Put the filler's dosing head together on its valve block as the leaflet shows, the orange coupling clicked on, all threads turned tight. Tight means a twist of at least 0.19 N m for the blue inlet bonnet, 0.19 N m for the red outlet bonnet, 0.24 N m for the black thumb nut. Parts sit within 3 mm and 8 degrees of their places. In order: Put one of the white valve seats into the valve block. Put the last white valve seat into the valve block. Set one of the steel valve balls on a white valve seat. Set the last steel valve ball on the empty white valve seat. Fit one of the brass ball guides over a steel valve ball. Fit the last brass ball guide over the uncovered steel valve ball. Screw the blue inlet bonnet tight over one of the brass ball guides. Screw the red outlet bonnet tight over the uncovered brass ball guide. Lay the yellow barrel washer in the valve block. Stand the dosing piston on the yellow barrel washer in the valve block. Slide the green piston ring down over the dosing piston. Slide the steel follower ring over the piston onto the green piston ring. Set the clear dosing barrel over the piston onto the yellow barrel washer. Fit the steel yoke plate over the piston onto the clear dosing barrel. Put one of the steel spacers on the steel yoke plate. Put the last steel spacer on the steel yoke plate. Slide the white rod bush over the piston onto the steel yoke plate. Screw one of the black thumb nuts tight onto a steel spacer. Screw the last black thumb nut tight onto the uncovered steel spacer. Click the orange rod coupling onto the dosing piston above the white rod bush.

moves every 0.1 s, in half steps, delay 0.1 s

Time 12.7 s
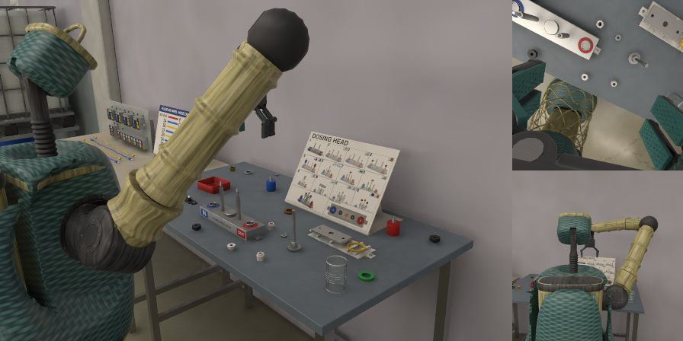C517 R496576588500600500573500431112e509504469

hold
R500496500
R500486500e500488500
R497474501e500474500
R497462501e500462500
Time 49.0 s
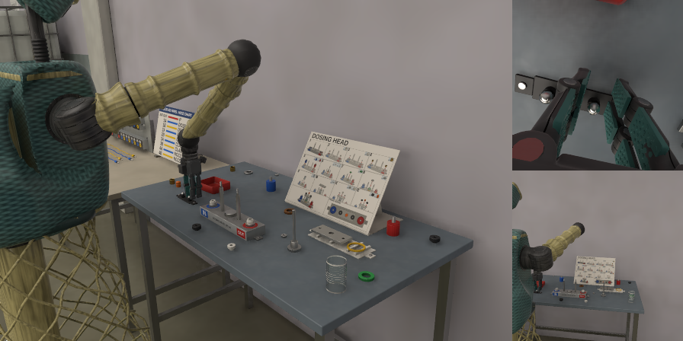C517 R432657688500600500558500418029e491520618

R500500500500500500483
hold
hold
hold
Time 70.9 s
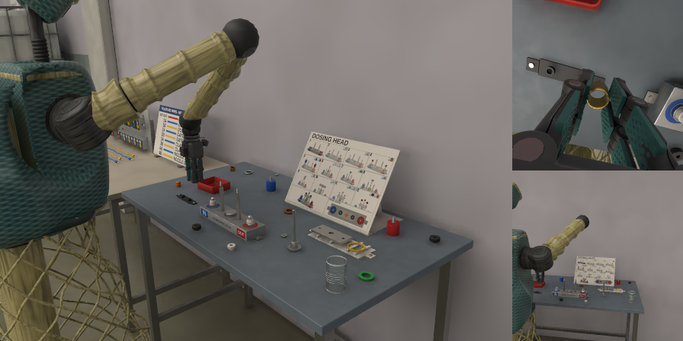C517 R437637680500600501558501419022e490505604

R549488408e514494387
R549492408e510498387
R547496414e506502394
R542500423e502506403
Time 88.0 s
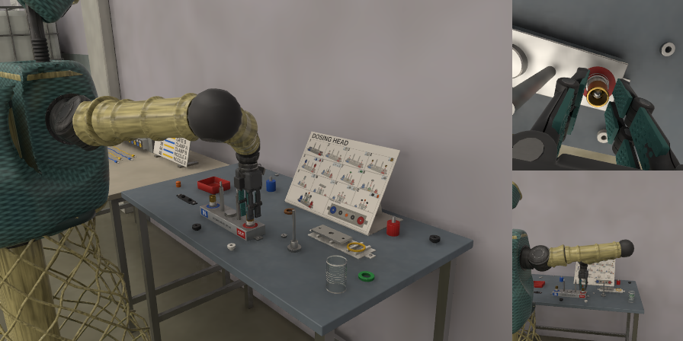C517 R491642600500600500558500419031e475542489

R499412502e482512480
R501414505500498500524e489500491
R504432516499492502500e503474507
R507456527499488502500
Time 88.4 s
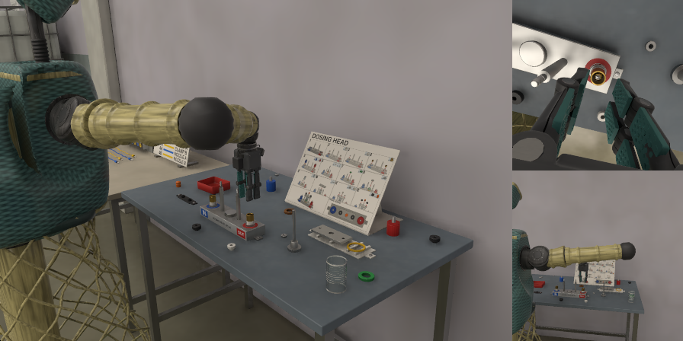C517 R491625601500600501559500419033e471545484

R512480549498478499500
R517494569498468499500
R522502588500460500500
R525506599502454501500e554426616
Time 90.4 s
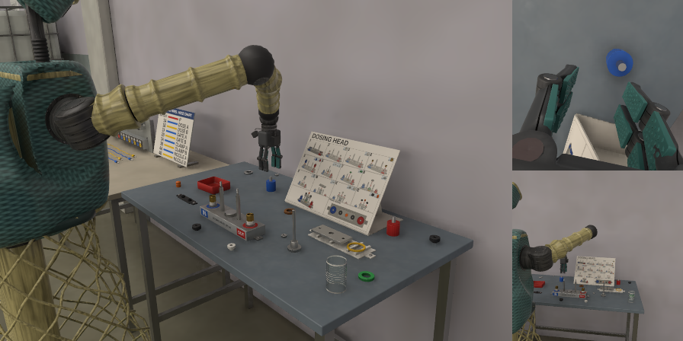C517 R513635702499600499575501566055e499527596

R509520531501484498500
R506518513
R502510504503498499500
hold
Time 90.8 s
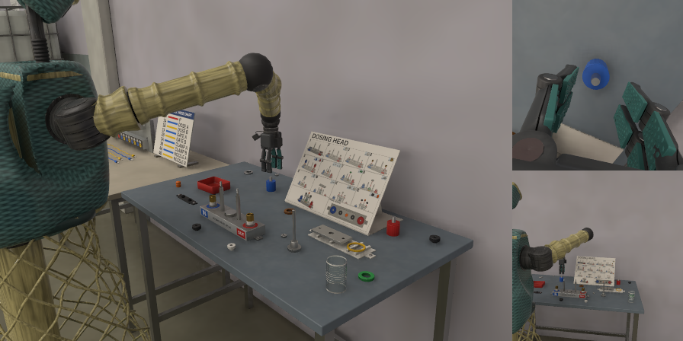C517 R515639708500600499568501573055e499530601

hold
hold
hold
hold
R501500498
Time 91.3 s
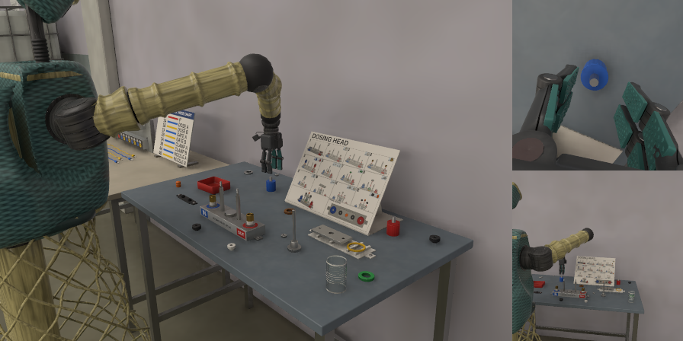C517 R515640709500600500568500573055e499531600

hold
hold
hold
R496506500
R491514499
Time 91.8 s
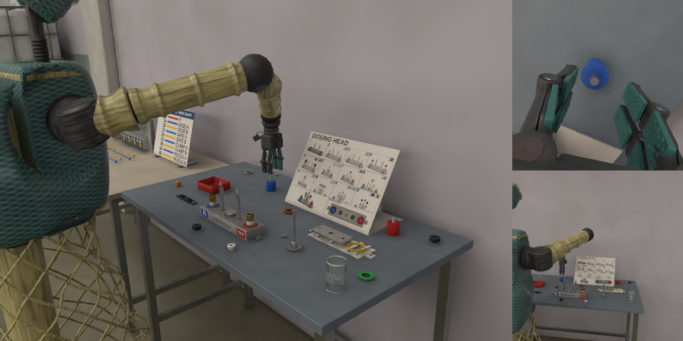C517 R515640708500600500568500573055e499531600

R488528500
R491538499
R496542500e504526509
R497542501e504528505
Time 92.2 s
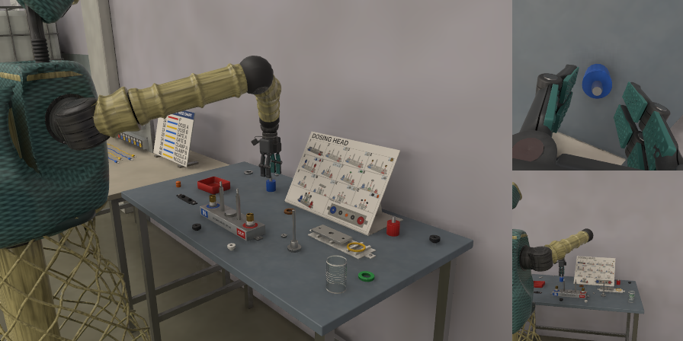C517 R513645708499600500568500573055e500533602

R498542499
R500540500
R500530500
R500522500
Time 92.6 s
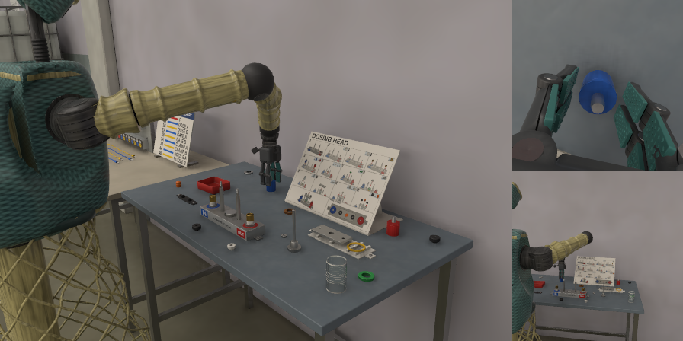C517 R513655708499600500568500573055e500539604

hold
hold
R497498501501500498478
hold
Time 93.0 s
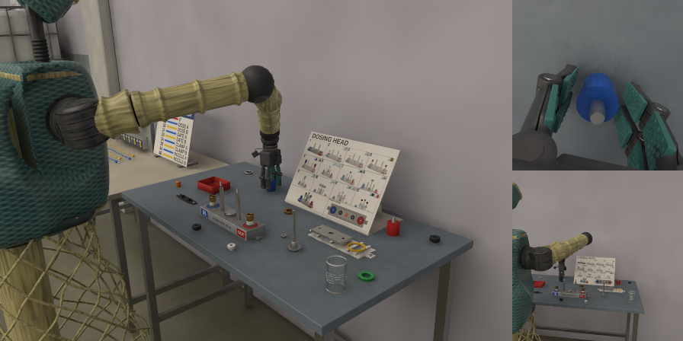C517 R513657708500600500568500573055e500539604

hold
R500500500
hold
R500500500498500499493
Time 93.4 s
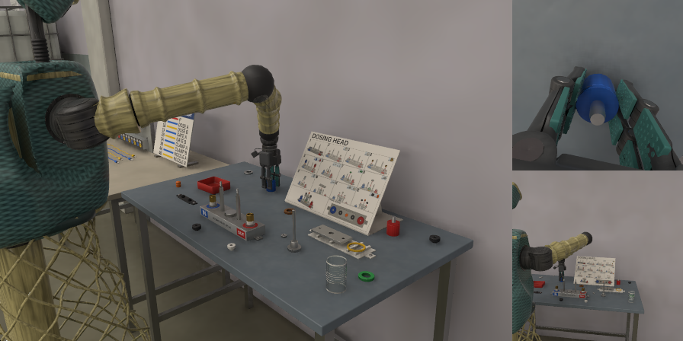C517 R513657708500600501568499573038e500539604

R500500500498500499504
hold
hold
hold
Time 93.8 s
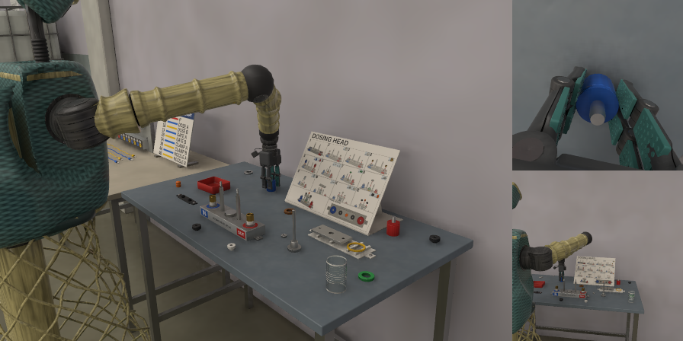C517 R513657708500600500568500573038e500539605

hold
R499486502
R498474499
R492468493500496500500e502488480
R485470486499488502500e503486476
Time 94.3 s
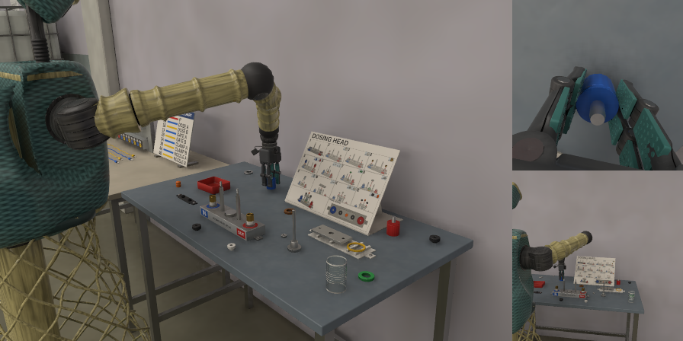C517 R513653707501600500567500574038e500537603

R471470471501474503500e504478463
R455470454500462500500e505472449
R437468438500450500500e505470433
R428462429499440502500e504468428
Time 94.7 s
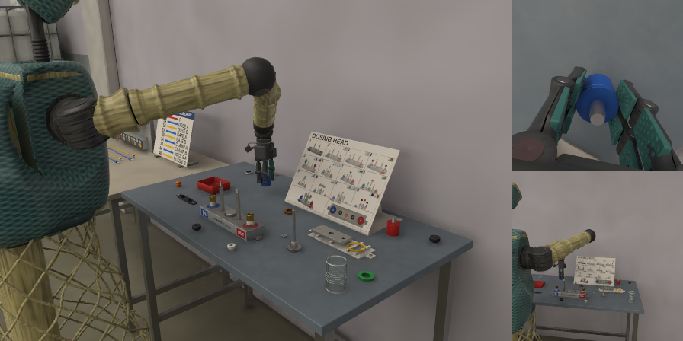C517 R504647698501600501545499589038e501531592

R424464424499436502500e502472424
R424468424499436502500e500476423
R424472424498436503500e497480431
R423474423496434502500e497482431
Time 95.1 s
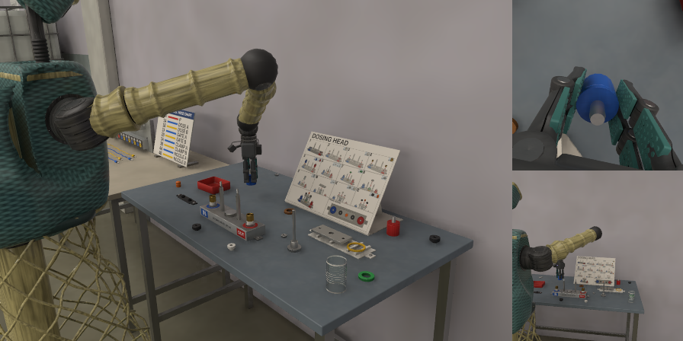C517 R490640684501600501505499600038e501526579

R421476422497434501500e496486430
R421478422499434502500e493488430
R424478421499434502500e491490434
R424480424499436502500e491492438
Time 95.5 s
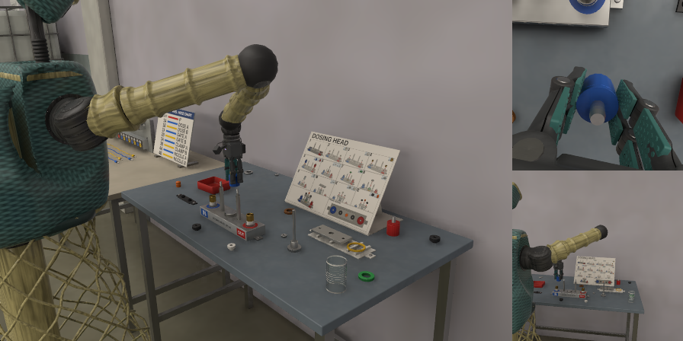C517 R474635667500600501457499590038e501523564

R430488430497442501500e493496446
R438494440497448501500e494500456
R452498452498458503500e495502466
R465502465499470502500e497504475
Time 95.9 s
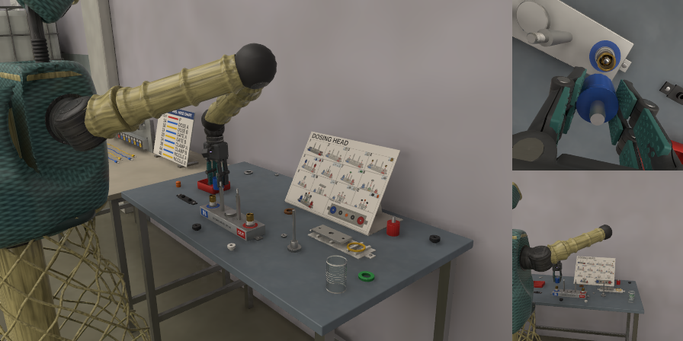C517 R459633651500600500422500563038e499522550

R479510480499484502500
R491514492499492502500
R498510499
hold
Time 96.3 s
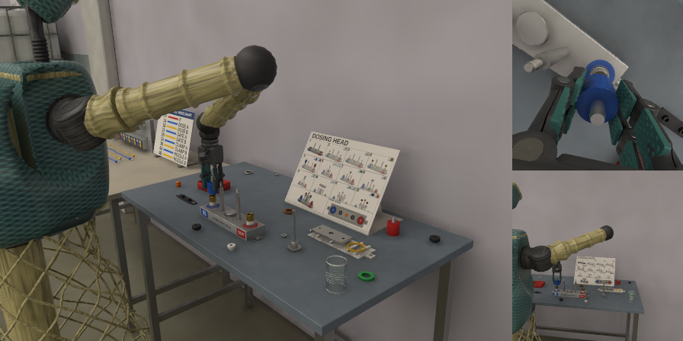C517 R457635648499600500417499556038e499523549

hold
hold
R495502501
R491506499
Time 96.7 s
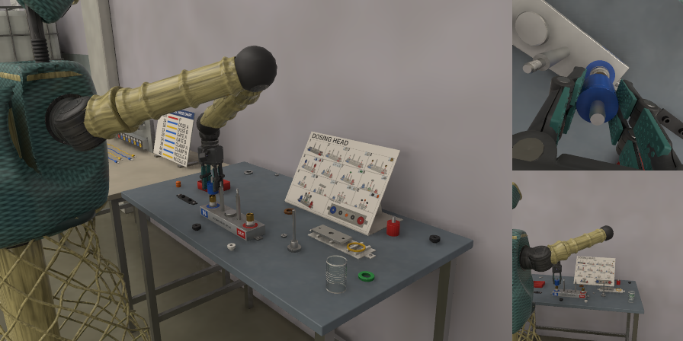C517 R456635648499600500417499556038e499523549

R492514498
R496522500
R499528502
R500528500
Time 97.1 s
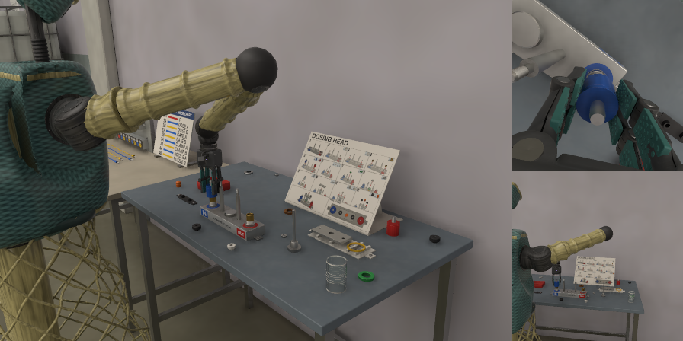C517 R455639648499600500417499556038e499524551

R500528500e505518510
R500526500501500498500e506518506
R500522500e504514509
R498516499e502508508
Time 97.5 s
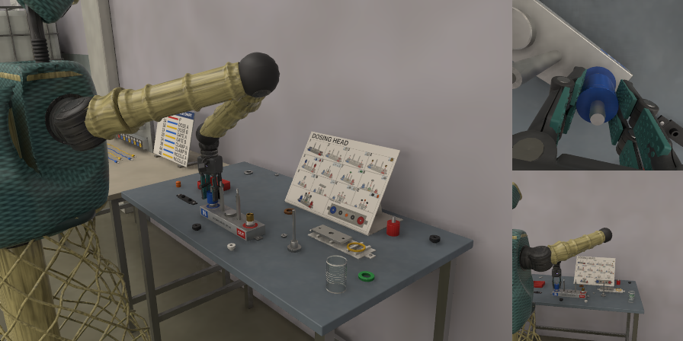C517 R455645648500600500417500556038e501528553

Re501504503
hold
hold
hold
R497502501498542499500e502508504
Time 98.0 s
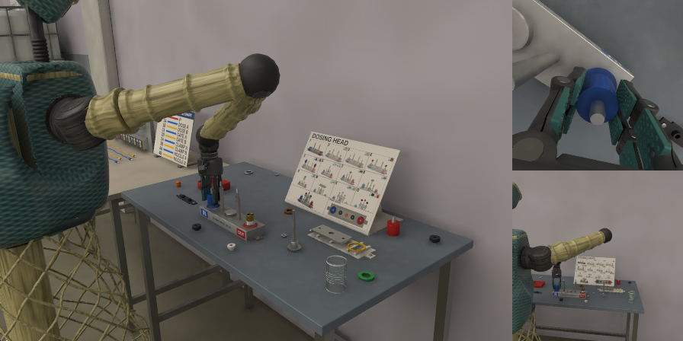C517 R455646648500600501417499556038e501528553

R497502501498584499500
R497502501498602499500e504514498
R498502499498604499500
R498502499498604499500e502516497
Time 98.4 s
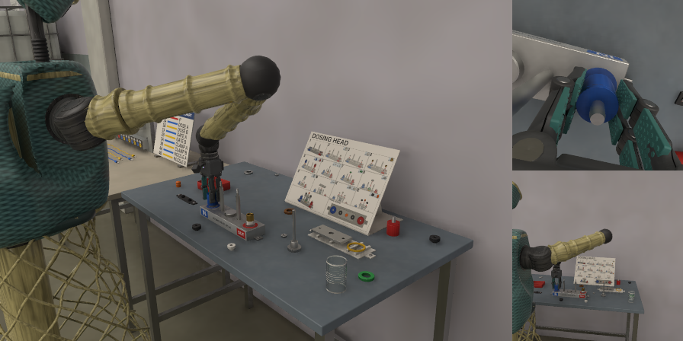C517 R455646648500600501453499588038e501530552

R498502499498604499500
R498502499498602499500e503516495
R498502499498604499500
R498502499498604499500e503514495
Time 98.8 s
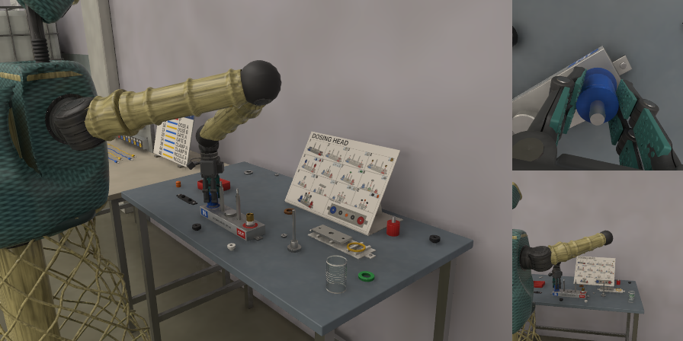C517 R455646648500600501536499593038e502534551

R498502499498604499500
R498502499498602499500e502514497
R498502499498604499500
R498502499498604499500e502516497
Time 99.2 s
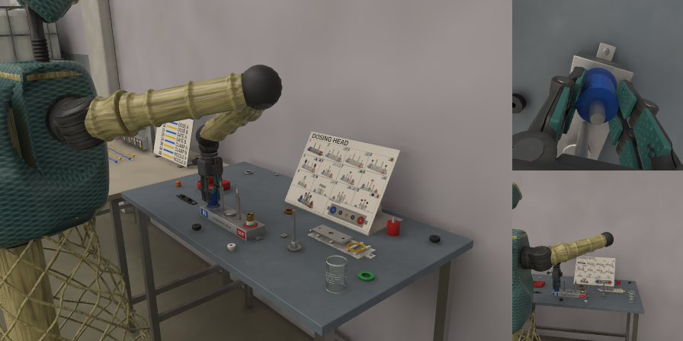C517 R456646648500600501586500551038e502536550

R498502499498602499500
R498502499498604499500e502516497
R497502498498604499500
R497502498498602499500e502514497
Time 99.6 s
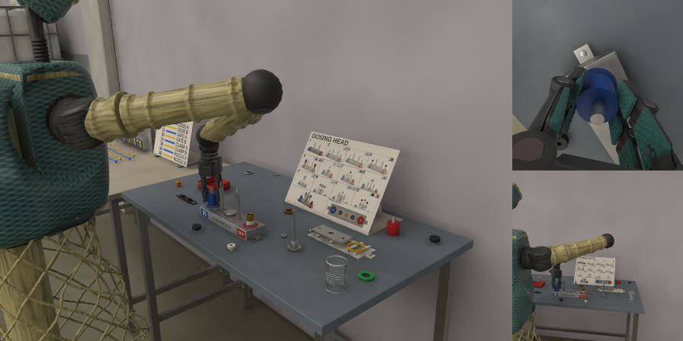C517 R456646648500600501594500467038e502539548

R497502498498602499500
R496502500498604499500e502516501
R496502500498604499500
R496502500498602499500e502514501
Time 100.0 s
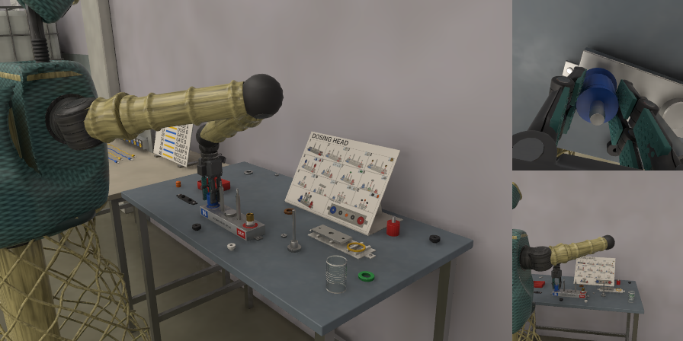C517 R456646648500600501554501416038e502542547

R496502500498602499500
R496500500498604499500e502514497
R496500500497602501500
R496500500497600501500e502514497
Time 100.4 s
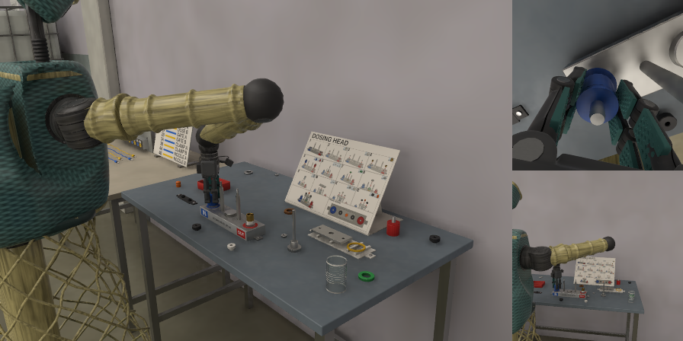C517 R456646648500600501471501404038e503545546

R496500500497572501500
R496500500497538501500
R496500500497514501500
hold
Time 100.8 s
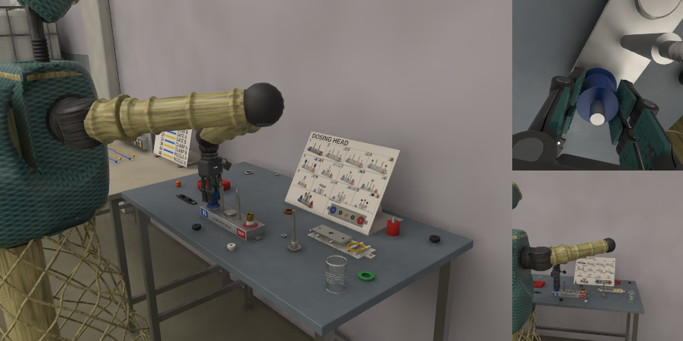C517 R456646648500600501433501426038e503546545

hold
R496500500497500501511
hold
R497500501
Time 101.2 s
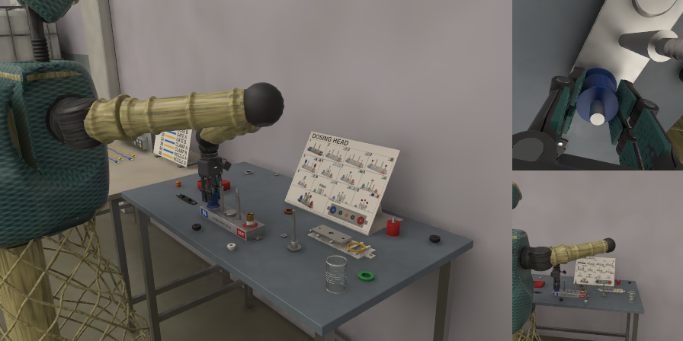C517 R455646648500600500433500426048e503546546

R499500502500500500500
R500500500500494500500
R500500500500478500500
R499500502500456500500e500498504
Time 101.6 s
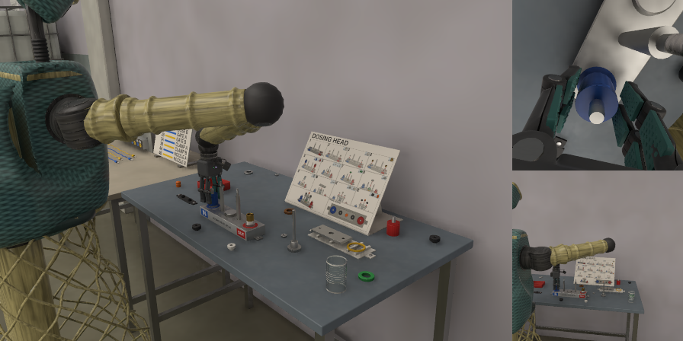C517 R455646648500600500436500423049e503546546

R499500502500426500500
R500500500499404502500e500494504
R500500500499396502500
R500500500499396502500
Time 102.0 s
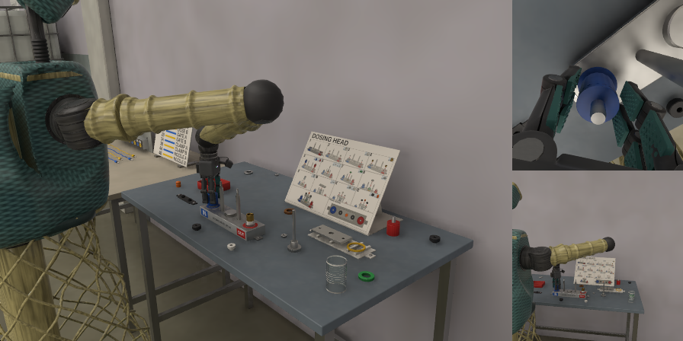C517 R455647648500600500489500401049e503544547

R500500500500396500500e500488504
R499498502502396501500
R498500499499396502500e500492504
R500500500500396500500
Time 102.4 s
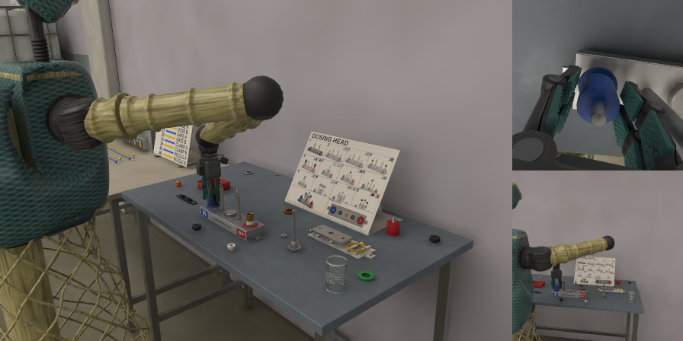C517 R455647648500600500562500421049e503541548

R499500502500396500500e499486509
R499498502500394500500
R498500499499396502500e500488504
R500498500499396502500
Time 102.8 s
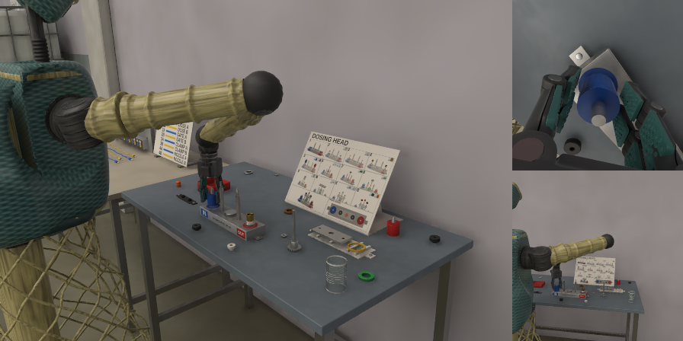C517 R455647648500600500599500488049e502538549

R500498500500394500500e499488506
R499500502500396500500
R497500501499396502500e500490504
R500498500499396502500
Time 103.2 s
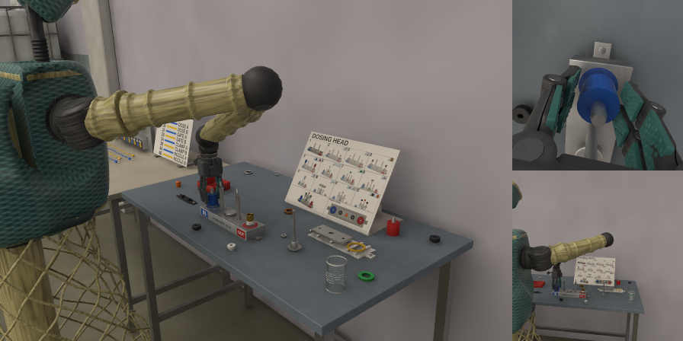C517 R455647648500600500579500561049e502535551

R500500500500396500500e499488506
R500500500502396501500
R499500502499396502500e501488503
R499498502500396500500
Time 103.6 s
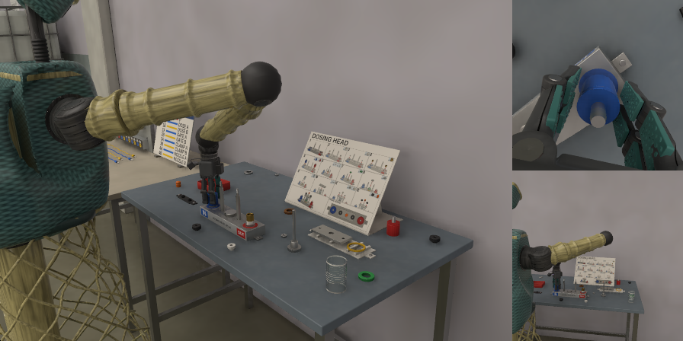C517 R455647648500600500523500597049e502533552

R500498500500394500500e498486508
R500498500500394500500
R500500500499396502500e499488506
R499500502499410502500
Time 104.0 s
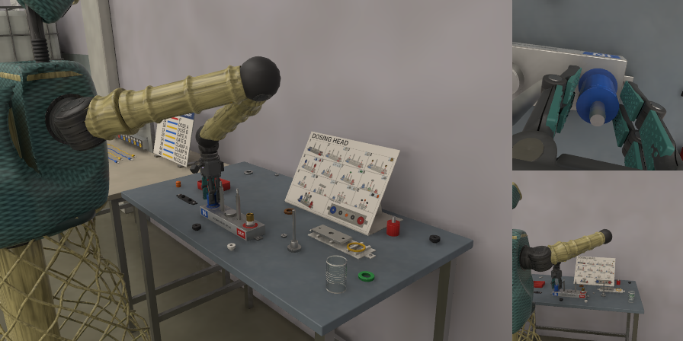C517 R455647648500600500439500579049e501529554

R499500502500444500500
R500498500500478500500
R498500499500494500500
hold
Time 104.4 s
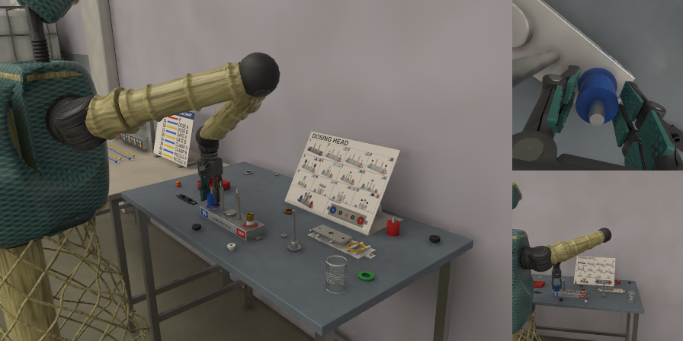C517 R455646648500600500415500553049e501527555

hold
R500500500500500500484
hold
hold
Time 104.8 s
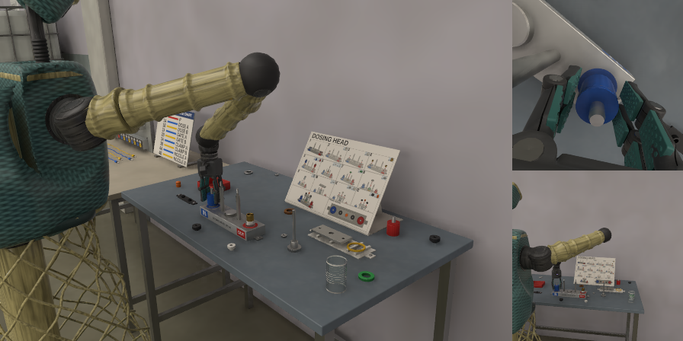C517 R455647648500600500415500553039e501528555

hold
R499498502500516500500e501508498
R499498502500556500494
R499498502500590500500e502514492
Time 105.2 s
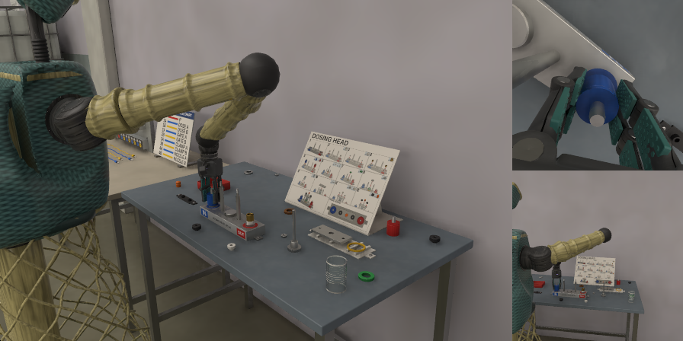C517 R455647648500600500421500561038e501529554

R499498502500602500500
R500498500500602500500e501516491
R500498500499602497500e502516492
R498498499499602497500
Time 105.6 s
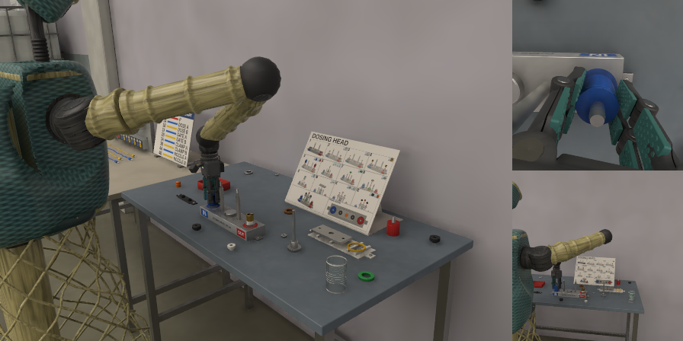C517 R455647648500600500484500599038e502532552

R498498499498604499500e501512494
R498498499498604499500
R498498499499602497500e502514492
R498498499498602499500
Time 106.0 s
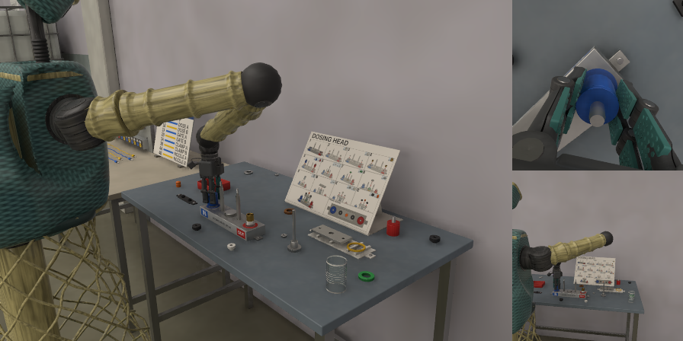C517 R455647648499600501549500587038e502534551

R498498499498602499500e502512497
R498498499498604499500
R498498499498604499500e501514494
R498498499498604499500
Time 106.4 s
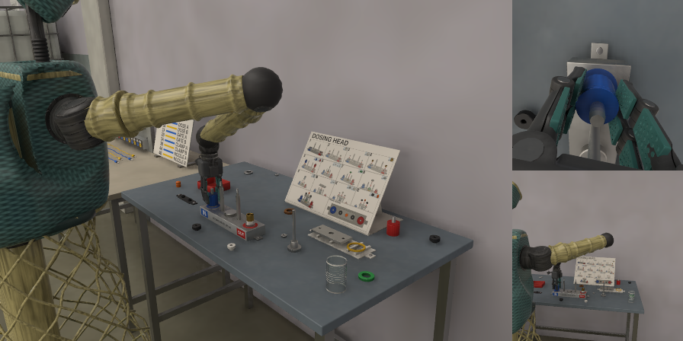C517 R456647648500600501598500519038e502538549

R497498498498602499500e501510498
R497498498498602499500e501512498
R497498498498604499500e501514494
R497498498498604499500
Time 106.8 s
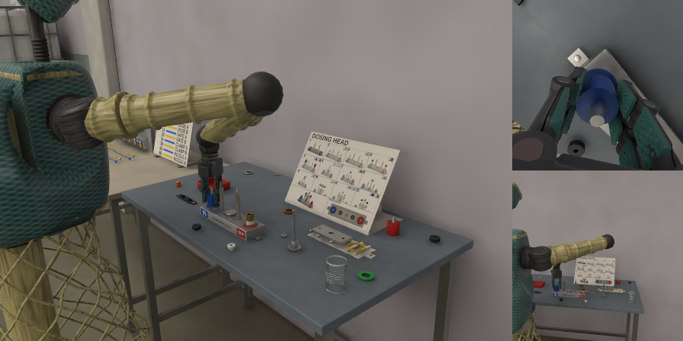C517 R456647648500600501589501455038e502540548

R496498500498602499500e502510497
R496498500498604499500
R496498500498604499500e501512503
R496496500498602499500e500516500
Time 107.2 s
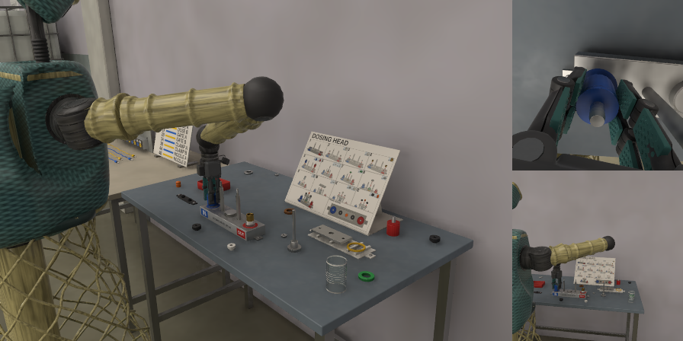C517 R456647648500600501532501405038e502543547

R496496500498602499500
R496496500497602501500e501508503
R496496500497594501500e501512498
R496496500497560501500
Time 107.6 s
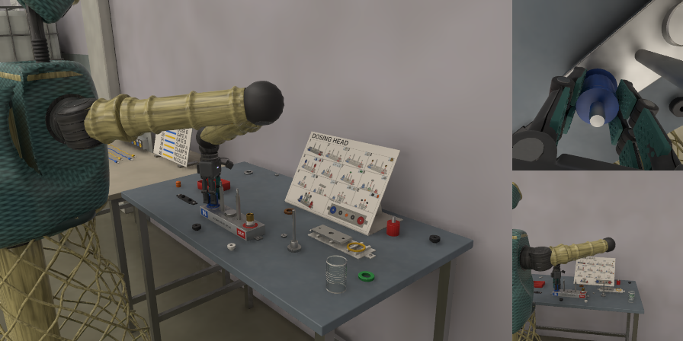C517 R456647648500600501457501410038e503545545

R496496500497528501500
hold
hold
R496496500497500501511
